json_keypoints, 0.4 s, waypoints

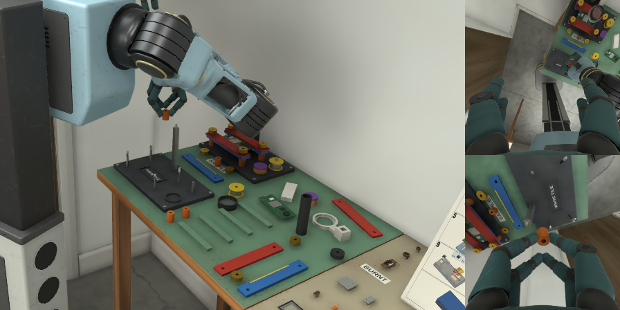R 401 -9 182, 12 17 -98, -76 65 2, 11, tips 19 -12 130, 19 15 130, -19 5 130, -19 -5 130. L 398 108 439, 0 0 -100, 0 -100 0, 112, tips 19 66 131, 19 -66 131, -19 -66 131, -19 66 131. Base. Camera -737 -825 759, 79 42 -45, 50 -86 8
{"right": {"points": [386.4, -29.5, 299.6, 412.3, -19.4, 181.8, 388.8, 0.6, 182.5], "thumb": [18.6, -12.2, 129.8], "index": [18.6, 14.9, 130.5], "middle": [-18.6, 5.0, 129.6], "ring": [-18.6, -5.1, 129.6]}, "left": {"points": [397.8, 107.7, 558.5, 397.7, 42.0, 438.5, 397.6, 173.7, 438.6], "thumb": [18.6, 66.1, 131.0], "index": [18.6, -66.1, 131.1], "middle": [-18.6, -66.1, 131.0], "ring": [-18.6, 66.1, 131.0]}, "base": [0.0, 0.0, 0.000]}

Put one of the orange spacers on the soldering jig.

{"right": {"points": [399.6, 26.8, 225.8, 421.9, 41.1, 108.3, 406.9, 54.2, 108.7], "thumb": [18.6, 4.7, 121.6], "index": [18.6, -11.6, 116.3], "middle": [-18.6, -18.7, 114.6], "ring": [-18.6, 18.6, 114.7]}, "left": {"points": [397.8, 108.3, 558.5, 397.6, 42.4, 438.5, 397.5, 174.1, 438.5]}}
